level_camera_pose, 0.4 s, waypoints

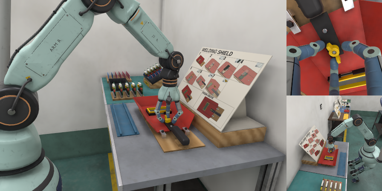R 109 349 735, 0 100 0, -79 0 61, 37, tips 0 -29 147, 22 12 147, -22 13 146. Base. Camera 390, 0 32 95, 100 -1 0
R527587434500600500421500561037t500500500i500500500m500500500 B500500500

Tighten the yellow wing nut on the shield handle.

R527587434500600500421500561029t500506500i494497500m498501500
